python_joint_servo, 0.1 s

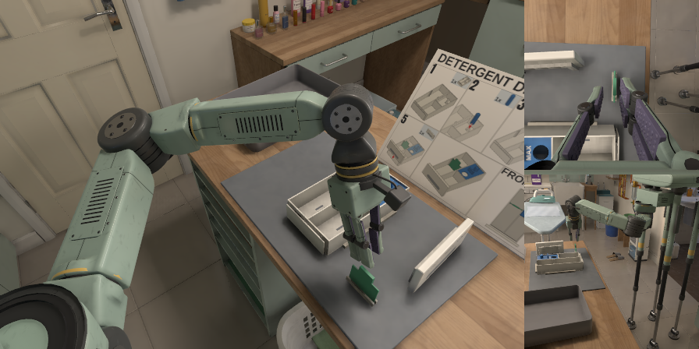R joints -48 96 77 109 63 85 40, 647 -145 929, -14 -35 -92, -97 26 5, 24. Torso joints 619. Camera 319 -242 1429, 50 51 -70, 66 -75 -8
arm.servo_j([-0.833, 1.681, 1.340, 1.904, 1.096, 1.491, 0.705])
arm.gripper.move(0.024)
torso.move(0.619)

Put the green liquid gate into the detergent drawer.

arm.servo_j([-0.838, 1.666, 1.354, 1.930, 1.101, 1.475, 0.689])
